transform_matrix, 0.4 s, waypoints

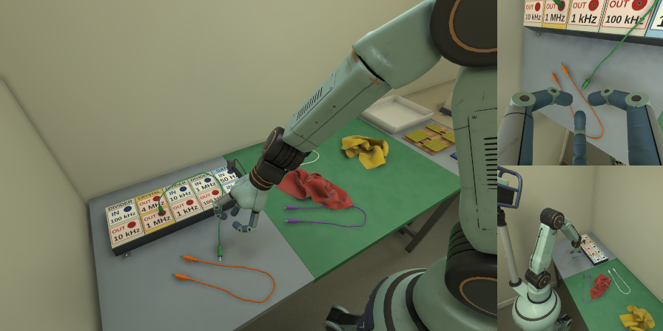R 446 83 133, 35 34 -87, -60 -63 -49, 25, tips 0 -21 132, 18 11 133, -18 10 133. Base. Camera 182 381 671, 43 -62 -66, -82 -58 1
matrix: 0.716 -0.604 0.350 0.446 -0.698 -0.631 0.338 0.083 0.016 -0.487 -0.874 0.133; gripper: 0.025; thumb: 0.000 -0.021 0.132; index: 0.018 0.011 0.133; middle: -0.018 0.010 0.133
base: 0.000 0.000 0.000

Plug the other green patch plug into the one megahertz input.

matrix: 0.967 -0.197 0.163 0.461 -0.251 -0.856 0.453 0.091 0.050 -0.479 -0.877 0.111; thumb: 0.000 -0.020 0.132; index: 0.018 0.010 0.132
